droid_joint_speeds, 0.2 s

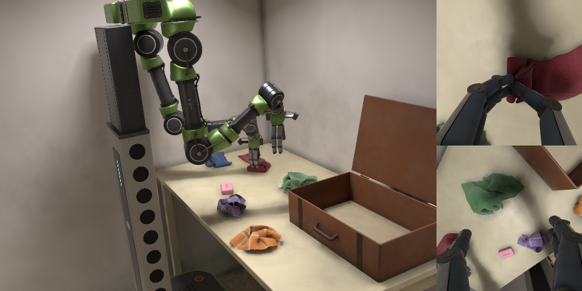R joints 17 -5 131 37 -100 130, 436 -257 252, 7 0 -100, -67 -74 -5, 126, tips 0 -75 146, 12 74 147, -12 74 147. L joints -26 5 86 -32 -80 -108, 490 68 46, -8 -7 -99, 73 68 -10, 0, tips 0 11 144, 12 -2 146, -12 -1 146. Torso joints 711. Base. Camera -457 -1692 815, 38 87 -31, 90 -42 -9

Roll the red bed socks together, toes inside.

[0.00, 0.00, 0.00, 0.00, 0.00, 0.00, 0.00, 0.000, 0.000, 0.000, 0.000, 0.000, 0.000, 0.000, 0.000, 0.000, 0.27, 0.13, -0.03, 0.26, -0.11, -0.19, 1.00, 0.000, 0.000, 0.000, 0.000, 0.000, 0.000, 0.000, 0.000, 0.000, 0.000, 0.000, 0.000, 0.00]
